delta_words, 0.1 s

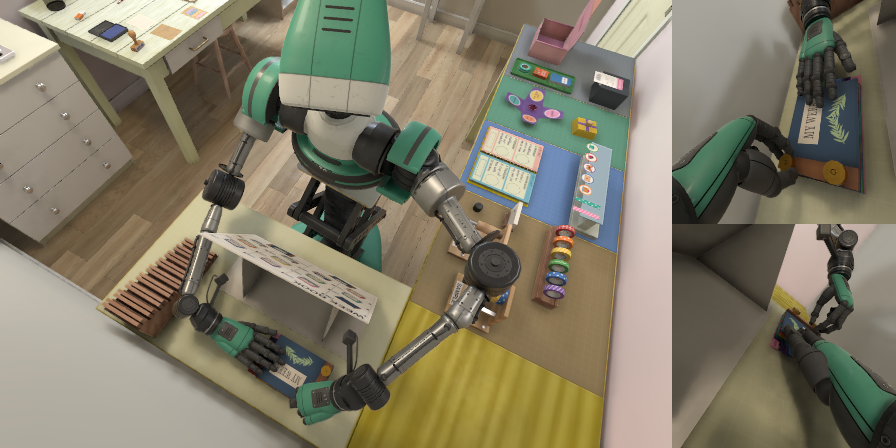R -162 965 164, 35 92 -15, 82 -38 -43, 29, tips 55 104 75, 27 143 97, 4 153 102, -18 144 98, -40 123 85. L -10 891 33, -3 100 -6, 99 4 15, 16, tips 16 -32 124, 24 -62 126, 6 -65 126, -10 -40 66, -22 -39 60. Base. Camera 1739, 5 87 49, 100 -5 0

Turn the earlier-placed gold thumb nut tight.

R left 2 down 19 away 3 tipaway 4 tipleft 4 close 15t500500500i500499501m500477519r500492508l500500500 L down 2 near 3 tipaway 1 cw 18 close 16t503468485i496520492m499519491r500500497l501500497 B500500500
